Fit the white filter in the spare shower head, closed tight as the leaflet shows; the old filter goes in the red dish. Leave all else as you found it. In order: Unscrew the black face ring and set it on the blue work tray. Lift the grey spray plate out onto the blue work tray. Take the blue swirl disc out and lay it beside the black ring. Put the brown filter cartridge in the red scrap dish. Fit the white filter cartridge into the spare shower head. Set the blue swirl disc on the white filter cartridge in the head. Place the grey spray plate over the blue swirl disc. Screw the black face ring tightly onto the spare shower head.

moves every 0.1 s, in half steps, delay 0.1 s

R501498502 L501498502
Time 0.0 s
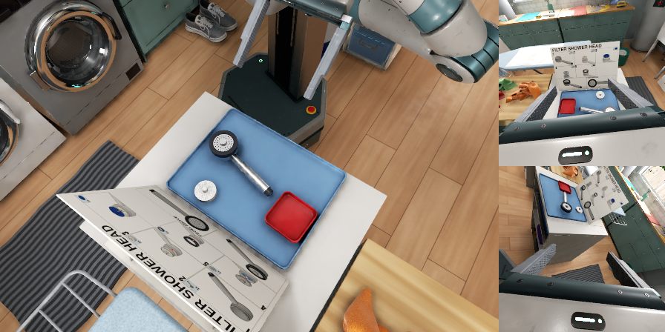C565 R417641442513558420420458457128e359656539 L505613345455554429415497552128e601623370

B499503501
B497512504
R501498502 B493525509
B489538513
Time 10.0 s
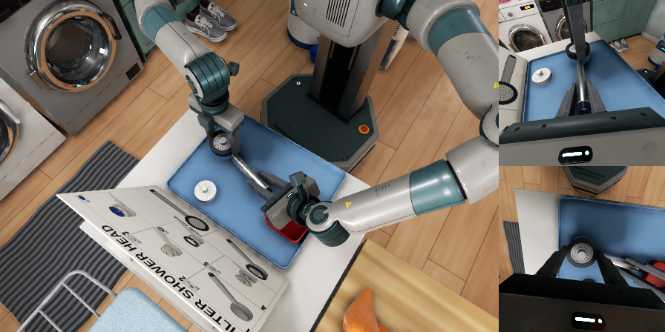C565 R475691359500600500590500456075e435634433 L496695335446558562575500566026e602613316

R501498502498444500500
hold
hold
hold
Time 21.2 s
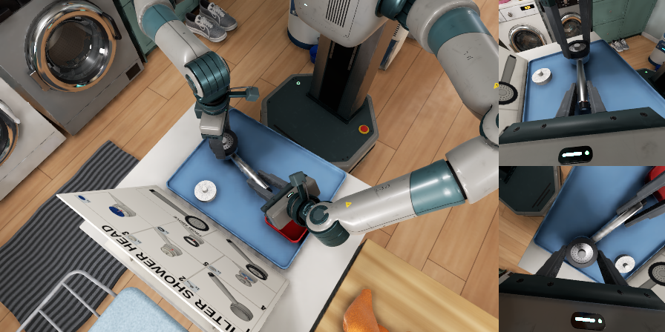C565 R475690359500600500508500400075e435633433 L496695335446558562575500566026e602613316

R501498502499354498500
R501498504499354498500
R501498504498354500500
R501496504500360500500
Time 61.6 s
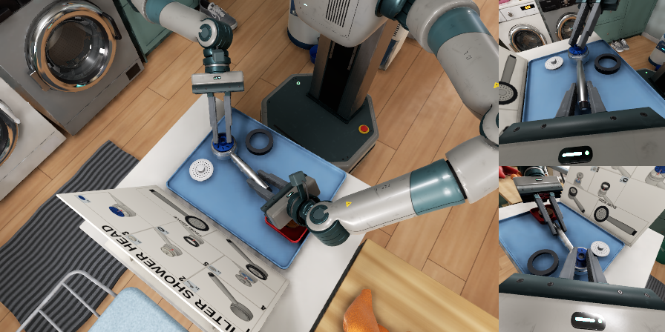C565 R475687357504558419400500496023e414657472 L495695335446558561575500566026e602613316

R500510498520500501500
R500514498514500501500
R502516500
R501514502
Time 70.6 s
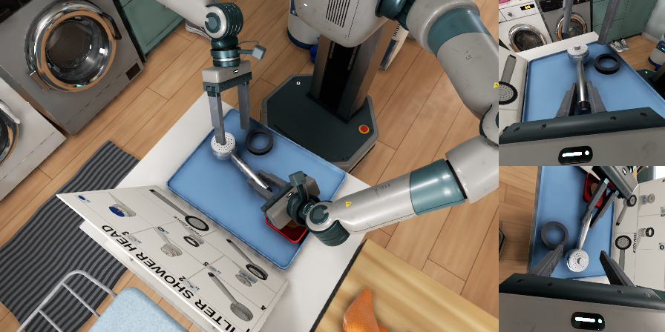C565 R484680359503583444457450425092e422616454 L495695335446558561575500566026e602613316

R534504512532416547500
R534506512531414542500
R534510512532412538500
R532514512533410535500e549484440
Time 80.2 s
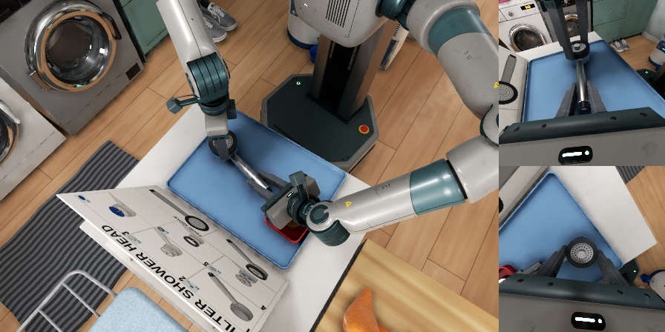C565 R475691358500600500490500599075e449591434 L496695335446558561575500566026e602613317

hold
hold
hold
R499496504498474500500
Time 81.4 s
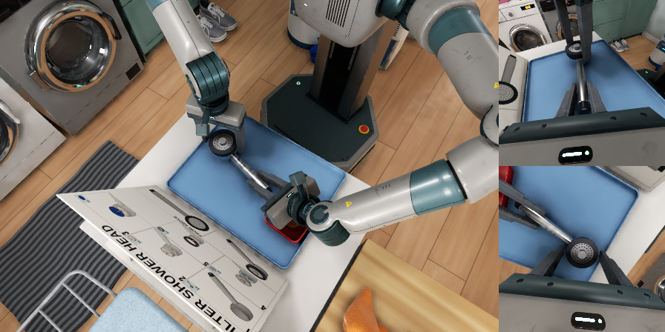C565 R475691358500600500401500513088e442602434 L496695335446558561575500566026e602613317

R501498504500356500500e484538498
R499498504500356500500
R499498504500354500500
R500498502500354500500e490532498
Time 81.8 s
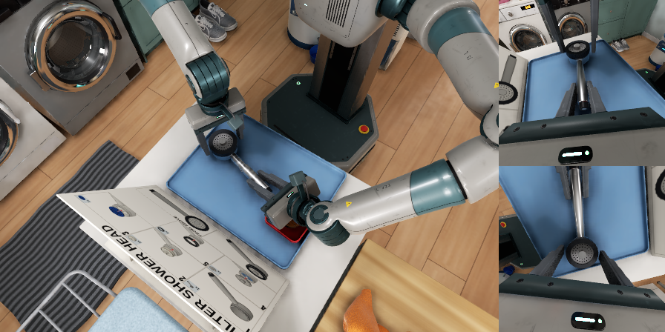C565 R475691359500600500423500436088e439608435 L496695335446558561575500566026e602613316

R500498502500354500500
R500496502500356500500
R501498502500356500500
R501498502500356500500
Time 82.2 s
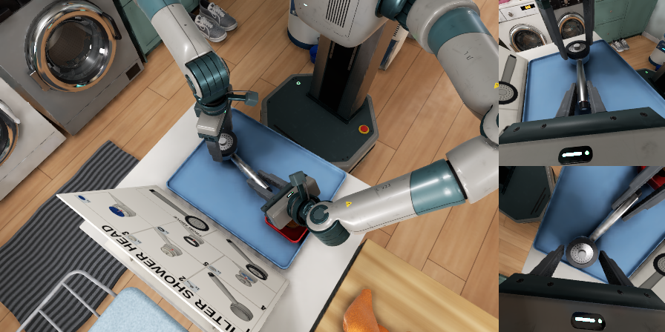C565 R475691358500600500495500400088e438612435 L496695335446558561575500566026e602613317

R500498502500354500500e495526497
R499498504500354500500
R499498504500354500500
R500498502500380500500
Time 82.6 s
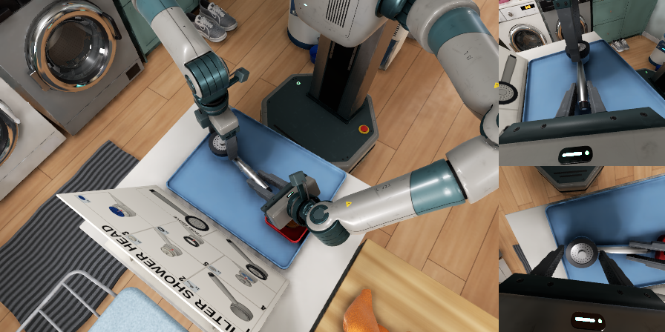C565 R475691358500600500571500429088e436616435 L496695335446558561575500566026e602613316

R501498502500424500500
R500498502
hold
R499498504500498500460
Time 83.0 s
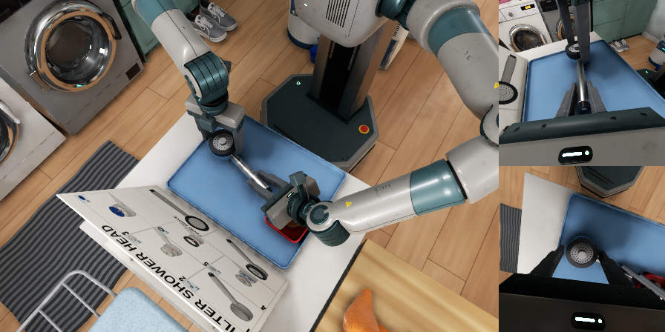C565 R475691358500600500590500456088e436618434 L496695335446558561575500566026e602613316

R500498502500500500460
R500498502500500500460
R500498502500500500490
R500498502500526500490
R500498502500570500490e504488499
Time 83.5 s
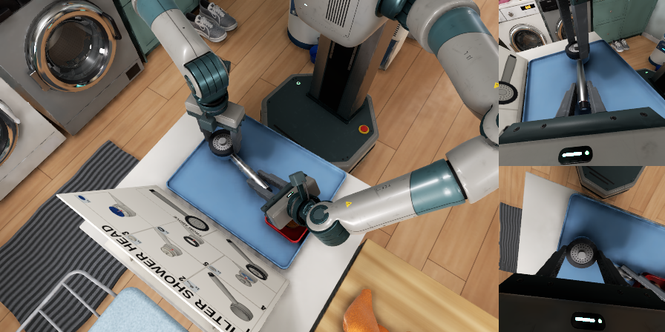C565 R475691358500600500590500457074e436618434 L495695335446558561575500566026e602613316

R500498502500612500500
R500498502500634500500
R501498502500642500500
R501498502500644500500
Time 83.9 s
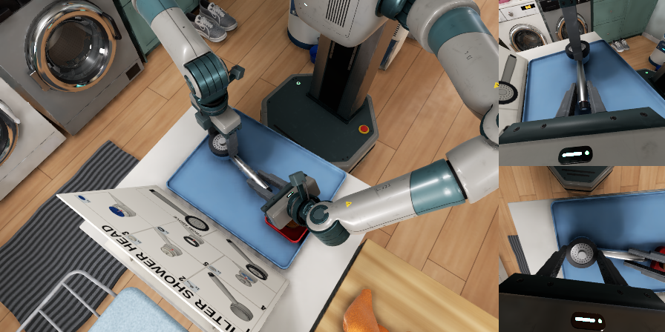C565 R475691358500600500550500413074e437615434 L495695335446558561575500566026e602613316

R501498502500646500500e511474498
R501498504500646500500
R501498504500646500500
R501498504500646500500
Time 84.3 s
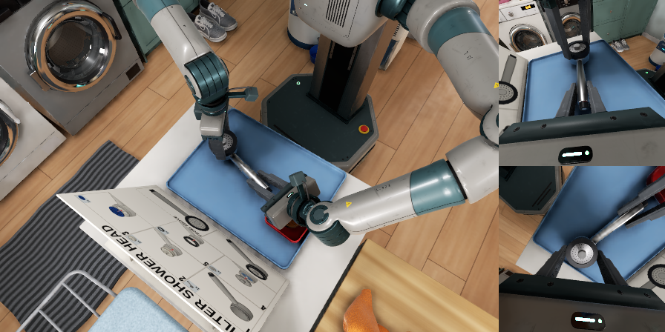C565 R475691358500600500470500405074e438610435 L495695335446558561575500566026e602613316

R500498502500644500500
R500498502500644500500e515472495
R500498502500644500500
R500498502500646500500
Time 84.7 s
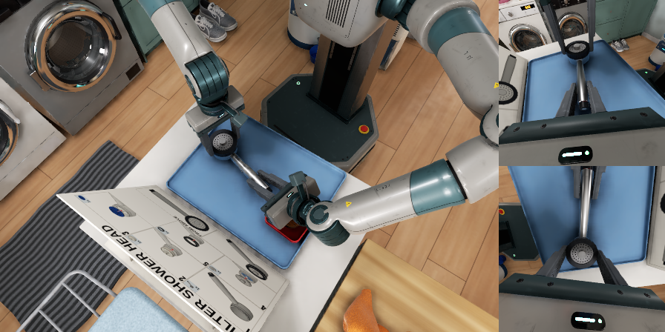C565 R475691358500600500409500458074e440605434 L496695335446558561575500566026e602613316

R500498502500646500500
R500498502500646500500
R500498502500646500500e524464495
R501498502500646500500
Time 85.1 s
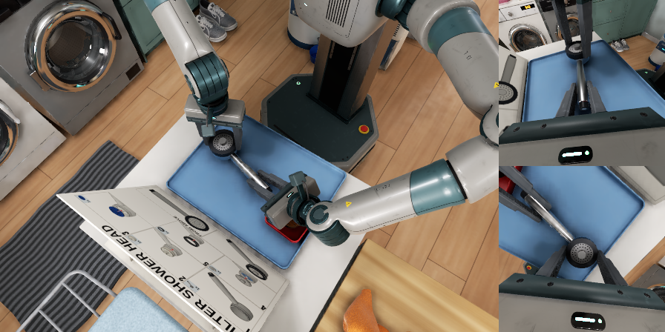C565 R475691358500600500408500539074e443600434 L496695335446558561575500566026e602613316

R501498502500646500500
R501498502500644500500
R501498502500620500500
R501498502500576500500
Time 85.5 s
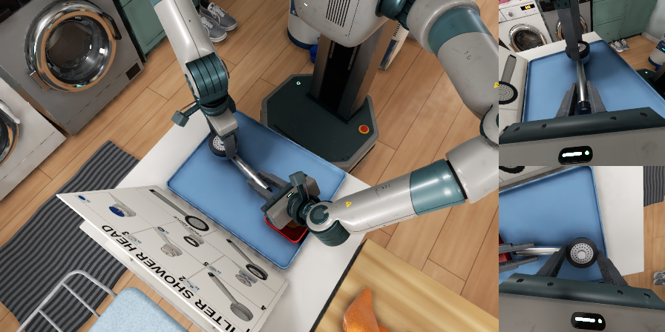C565 R475691358500600500466500594074e448593434 L496695335446558561575500566026e602613316

hold
hold
hold
hold
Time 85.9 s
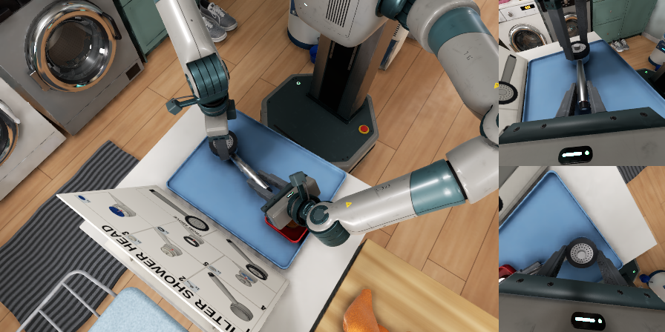C565 R475691358500600500489500599074e449592433 L496695335446558561575500566026e602613316

R500498502498500500514
hold
hold
R499498504500500500500
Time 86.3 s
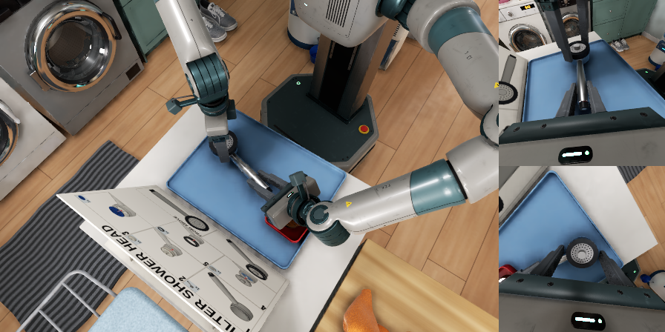C565 R475691358500600500489500599088e449592434 L496695335446558561575500566026e602613316

R499498504500492500500
R499498504500454500500
R499498504500410500500
R499498504500374500500
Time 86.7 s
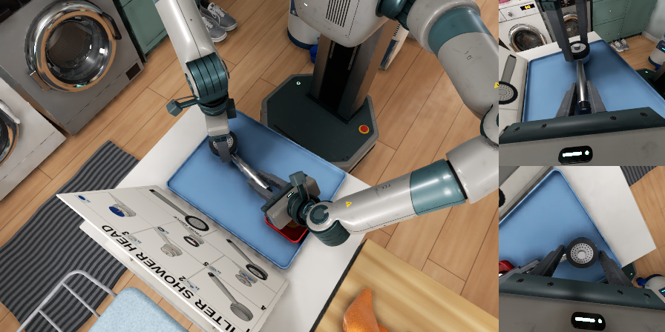C565 R475691358500600500469500595088e447594434 L496695335446558561575500566026e602613316

R500498502500360500500e478542499
R501498502500356500500
R501498502498356500500
R501498502498356500500
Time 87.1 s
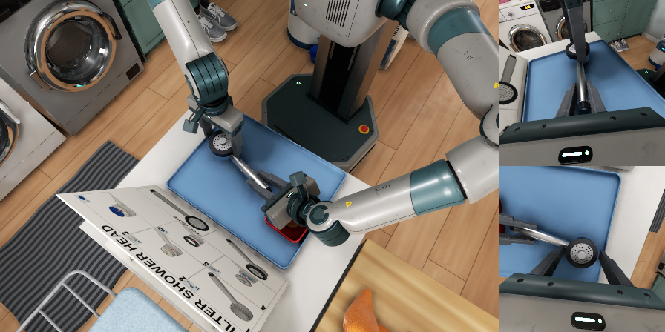C565 R475691358500600500410500543088e443600434 L496695335446558561575500566026e602613317

R499500504498354500500
R500500502500354500500e484540496
R500498502500354502500
R501498502500356500500
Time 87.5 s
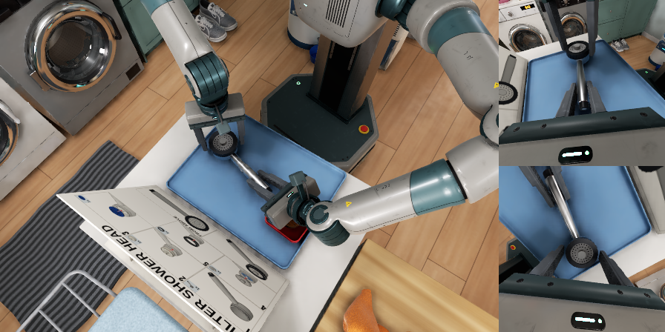C565 R475691358500600500407500462088e440606435 L496695335446558561575500566026e602613317

R501498502498356500500
R499500504500356500500e490532498
R500498502500354500500
R501498502500354500500
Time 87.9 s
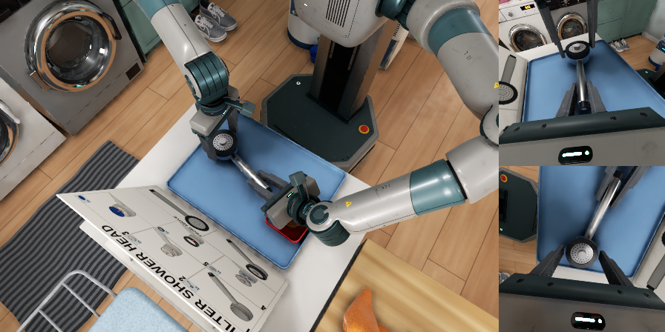C565 R475691358500600500465500406088e438611435 L496695335446558561575500566026e602613316

R501498502500354500500
R500498502500356500500
R499500504500356500500e497524495
R500498502500356500500
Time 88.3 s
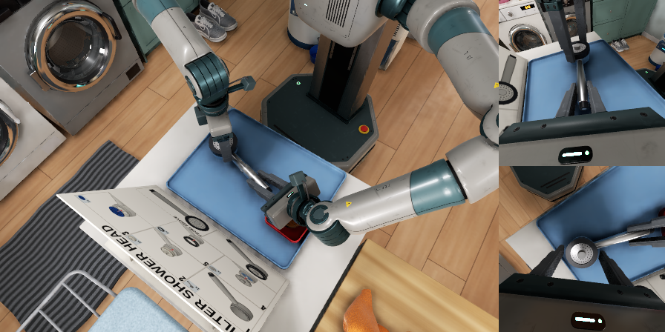C565 R475691358500600500545500411088e437616434 L496695335446558561575500566026e602613316

R500498502498362500500
R501498502498400500500
hold
R499498504500480502500
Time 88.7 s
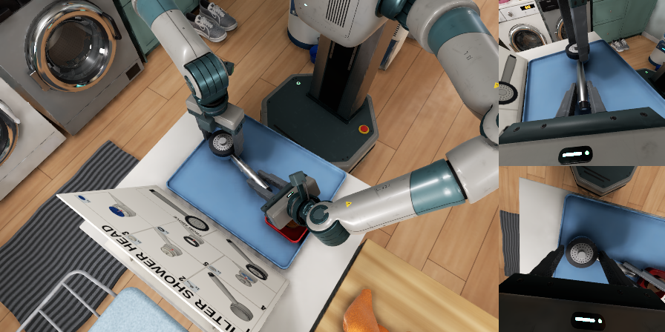C565 R475691358500600500589499455088e436618434 L496695335446558561575500566026e602613316

R500498502500496502460
R500498502500500500460
R501498502500500500460
R501498502500500500490
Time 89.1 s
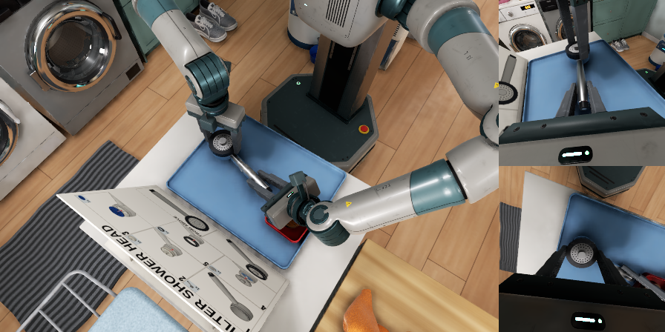C565 R475691358500600500590500457075e436618434 L496695335446558561575500566026e602613316

R501498502500508500490
R501498502500546500490
R501498502500592500500
R501498502500626500500e506482499
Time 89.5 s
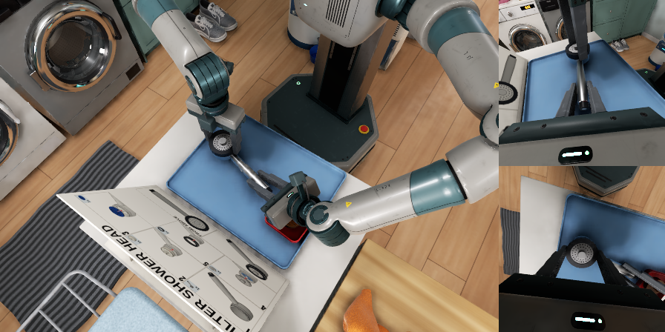C565 R475691358500600500579500439075e436618434 L496695335446558561575500566026e602613316

R501498502500640500500
R501498502500644500500
R501498502500646500500
R500498502500646500500e508478500
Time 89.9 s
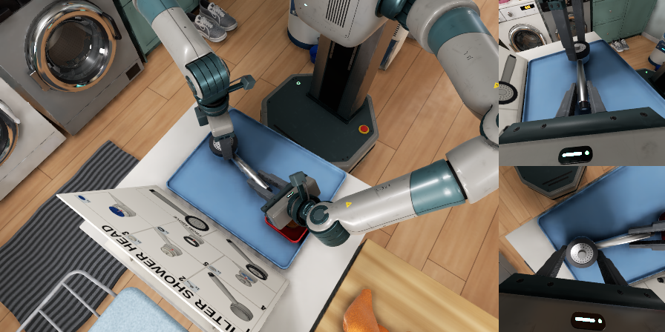C565 R475691358500600500510500401075e437614434 L496695335446558561575500566026e602613316

R500498502500646500500
R500498502498646500500
R501498502498646500500e513470499
R501498502498646500500
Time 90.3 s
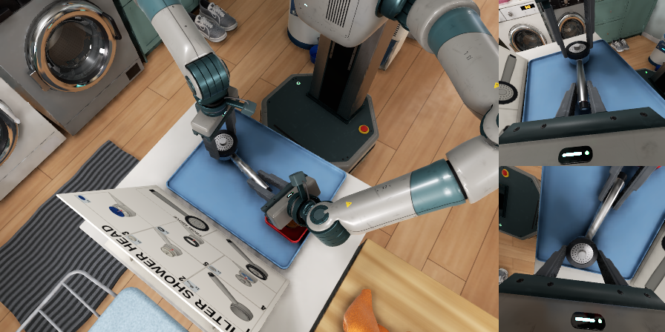C565 R475692358500600500433500425075e439609434 L496695335446558561575500566026e602613317

R501498502500646500500
R500498502500646500500
R500498502500646500500
R500498502500646500500
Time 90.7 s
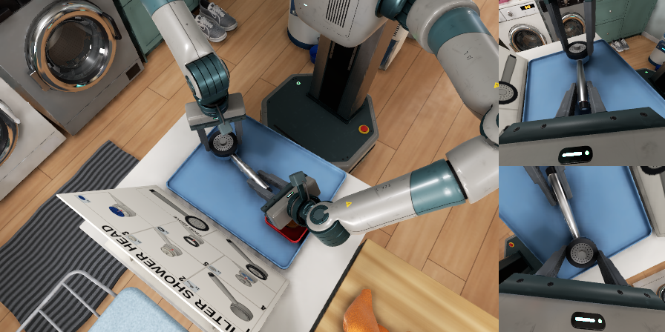C565 R475692358500600500400500499075e441604434 L496695335446558561575500566026e602613317

R500498502500646500500e522466495
R500498502500646500500
R500498502500642502500
R500498502500622502500
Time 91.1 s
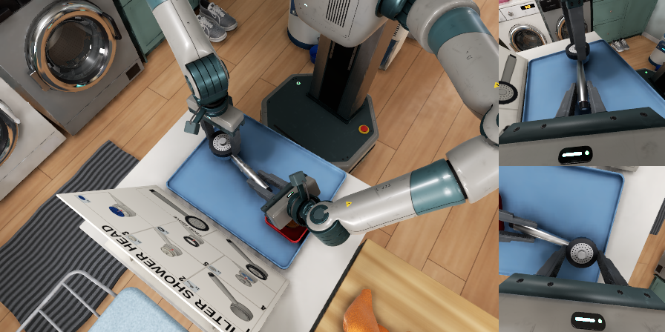C565 R475692358500600500432500573075e445598434 L496695335446558561575500566026e602613317

R500498502500598500500
R500498502500580500500
R501498502500570500500
R500498502500550502500
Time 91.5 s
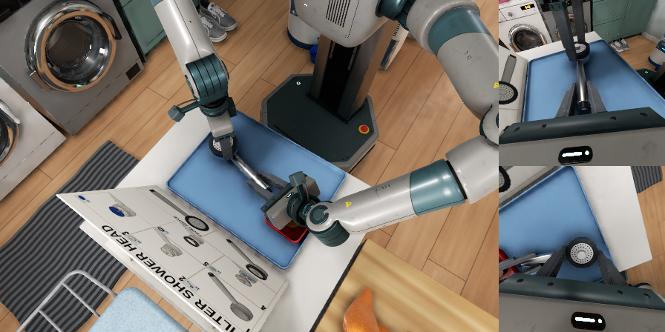C565 R475692358500600500475500597075e447594434 L495695335446558562575500566026e602613316

hold
R498498501500516502500
hold
hold
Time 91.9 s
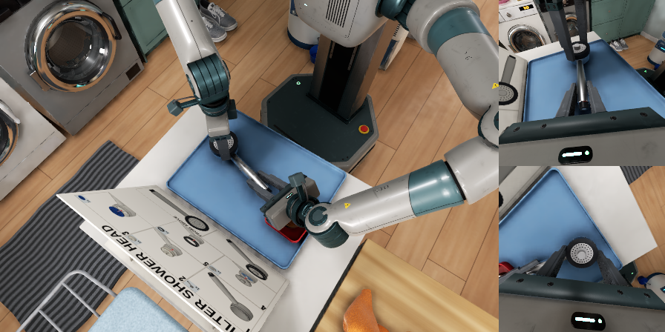C565 R475692359500600500485500599075e448593434 L495695335447558562576500565026e601613316

hold
R498498501500508500525 L501498504500496500534
hold
hold
hold
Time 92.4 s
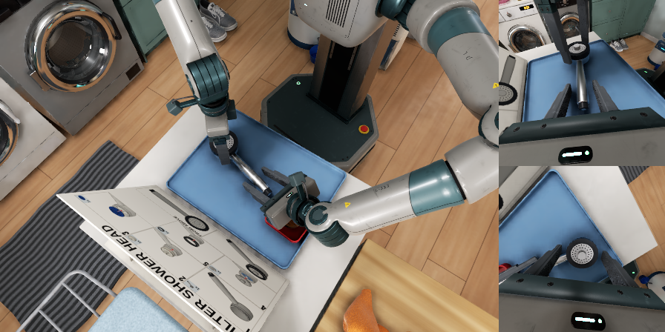C565 R475692358500600500488500599100e448593434 L496695335446558562575500566060e602613316

R500488502 L500490502
R499468504 L500476502
R501444504494500501500 L501454502
R501424506485500505500 L505434503
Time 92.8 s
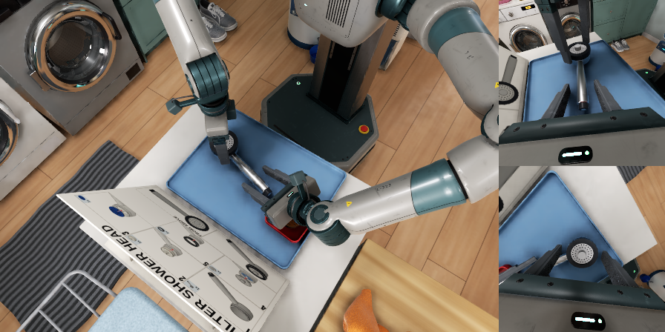C565 R475689358500600500489500599100e448591435 L495694335446558561575500566060e603611317

R503416513473500508500 L518420502
R505418522467500511500 L537416501
R508422529460500511500e498414586 L554418496
R508428535458500511500e503414591 L563426492
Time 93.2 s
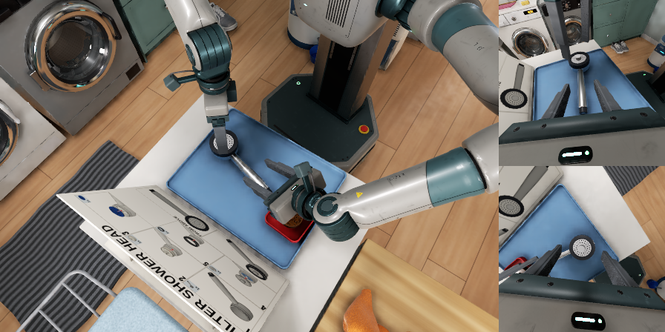C565 R475677360495599486489514598100e448578446 L499681335446558561575500566060e610604319

R510432537460500511500 L563438494
R510438537463500510500 L552452496
R509452531472500506500 L535468498
L520482501
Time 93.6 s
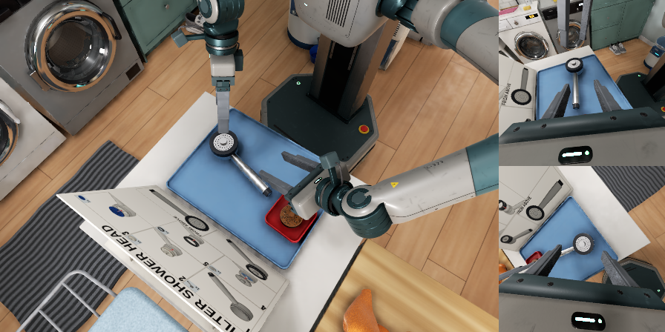C565 R477666366489592463487535593100e450565460 L509672333445558561575500567060e620601322

R502488509494500501500
hold
hold
hold
